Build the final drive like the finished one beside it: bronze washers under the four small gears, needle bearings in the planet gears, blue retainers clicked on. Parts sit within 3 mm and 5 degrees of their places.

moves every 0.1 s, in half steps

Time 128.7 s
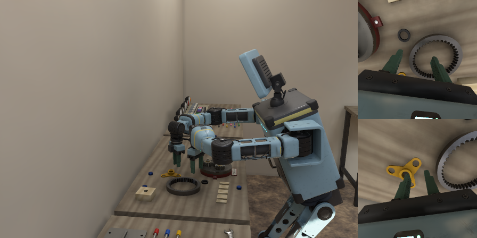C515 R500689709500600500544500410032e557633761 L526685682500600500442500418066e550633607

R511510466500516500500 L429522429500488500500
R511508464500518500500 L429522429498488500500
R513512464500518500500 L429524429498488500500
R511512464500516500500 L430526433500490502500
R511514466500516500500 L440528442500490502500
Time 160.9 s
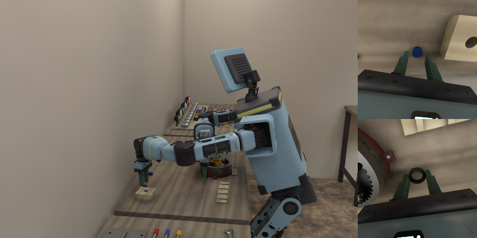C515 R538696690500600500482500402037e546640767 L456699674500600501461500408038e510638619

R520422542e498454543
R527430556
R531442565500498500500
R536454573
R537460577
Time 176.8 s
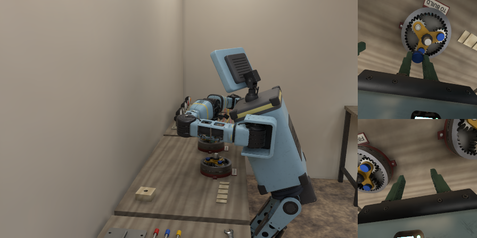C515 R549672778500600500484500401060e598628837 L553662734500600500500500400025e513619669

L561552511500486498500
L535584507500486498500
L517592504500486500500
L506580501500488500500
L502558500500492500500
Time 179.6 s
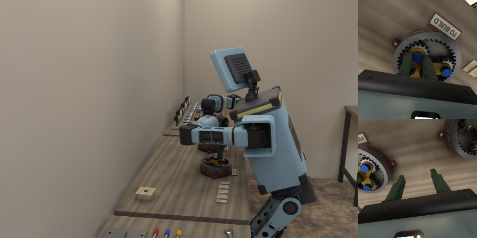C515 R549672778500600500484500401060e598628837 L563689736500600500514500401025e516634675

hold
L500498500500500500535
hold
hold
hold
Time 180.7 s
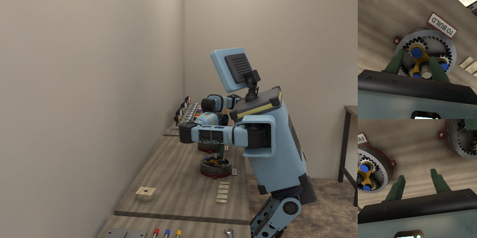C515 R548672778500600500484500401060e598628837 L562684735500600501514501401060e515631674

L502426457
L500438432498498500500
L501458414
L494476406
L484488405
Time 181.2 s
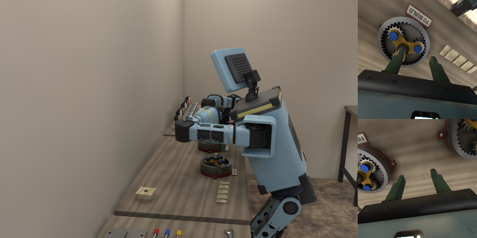C515 R549672778500600500484500401060e598628837 L562669714500600500515501401060e510624661

L462496412
L441498422
L429500431
L428504441
L443512457
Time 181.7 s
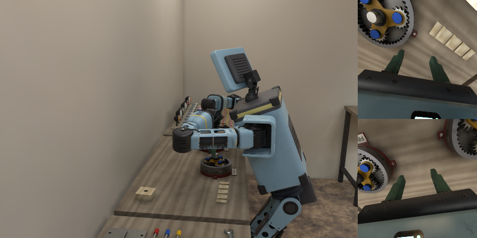C515 R548672778500600500484500401060e598628837 L545669695500600500515500401060e507626631

L464516472
L483512487
L495504497
hold
hold
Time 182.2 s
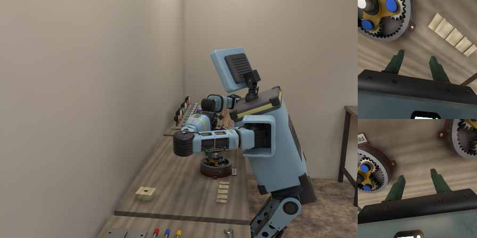C515 R548672778500600500484500401060e598628837 L542671692500600500515500401060e508628624

hold
hold
hold
hold
hold
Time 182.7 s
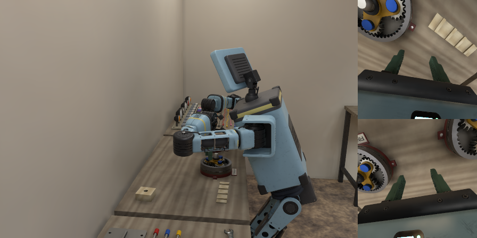C515 R548672778500600500484500401060e598628837 L542671692500600500515500401060e508628624

done
